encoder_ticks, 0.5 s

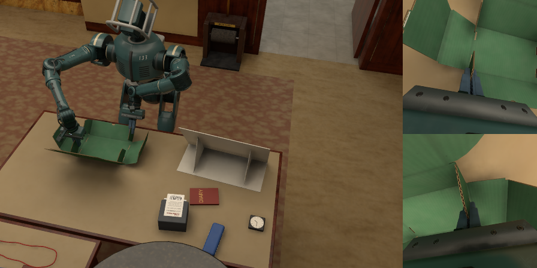R joints 101 24 -114 72 109 -79 40, 544 -154 55, -8 -1 -100, 4 -100 0, 2. L joints 114 22 -122 132 -122 72 -60, 400 79 68, 56 3 -83, 4 -100 0, 2. Torso joints 313. Base. Camera 1647 741 1470, -68 -16 -72, -25 97 2
3196,2321,748,2863,3293,1154,2504,2,3343,2293,655,3548,663,2871,1368,2,313,0,0,2048

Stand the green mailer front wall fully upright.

3213,2370,729,2984,3217,1241,2587,0,3342,2333,689,3378,965,2781,1068,0,313,0,0,2048
